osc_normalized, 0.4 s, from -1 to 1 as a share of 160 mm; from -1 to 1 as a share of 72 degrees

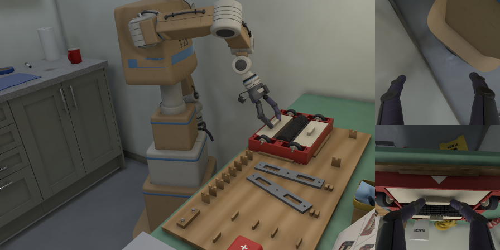R 459 -243 894, 49 -22 -84, 41 91 0, 50, tips 0 -33 146, 0 34 147. L 47 333 463, 9 0 -100, -76 -65 -6, 126, tips 0 75 146, 0 -74 147. Base. Camera 438 -1322 1409, -25 87 -43, 97 23 -9

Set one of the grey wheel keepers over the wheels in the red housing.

[0.000, 0.001, 0.018, 0.000, 0.000, 0.000, 0.07, 0.000, -0.013, 0.000, 0.000, 0.010, 0.000, 0.000, 0.000, 0.000, 0.000, 0.000, 0.000, -1.00, 0.000, 0.000, 0.000, 0.000, 0.000, 0.000, 0.000, 0.000, 0.000]
